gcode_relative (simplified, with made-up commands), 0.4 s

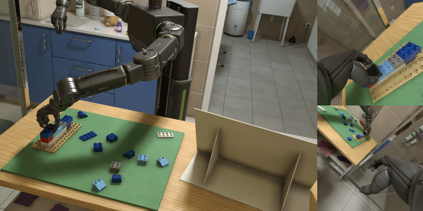R 439 -242 267, 0 0 -100, 61 79 0, 53, tips 13 6 104, 20 72 106, 6 72 105, -8 34 55, -18 33 50. L 647 319 76, -3 -1 -100, -68 73 1, 26, tips 13 -18 105, 20 -57 106, 5 -57 105, -9 -36 47, -18 -35 43. Base. Camera 863 1365 742, -48 -74 -47, -86 50 9

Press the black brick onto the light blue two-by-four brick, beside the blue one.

T1 G91 G1 X-0.4 Y-0.3 Z0.1 A0.0 B0.0 C0.0 S53.2
T2 G91 G1 X-0.3 Y-0.4 Z-10.0 A0.0 B0.0 C0.0 S11.2
